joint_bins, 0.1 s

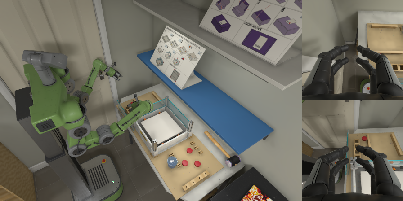R joints 2 -19 93 43 111 -142 76, 479 -20 252, -2 77 -63, 100 2 -2, 17, tips 18 -17 146, 18 17 147, -18 17 147, -18 -17 147. L joints 34 -26 87 64 57 -110 99, 542 401 229, 64 0 -77, 1 -100 0, 18, tips 18 17 147, 18 -17 147, -18 -17 146, -18 17 146. Torso joints 688. Base. Camera 116 -908 1240, 36 62 -70, 86 -51 0

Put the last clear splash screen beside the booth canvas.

108 128 128 132 103 128 138 35 128 128 128 128 128 128 128 128 128 128 128 128 128 128 128 128 128 128 128 37 128 128 128 128 128 128 128 128 128 128 128 128 128 128 128 128
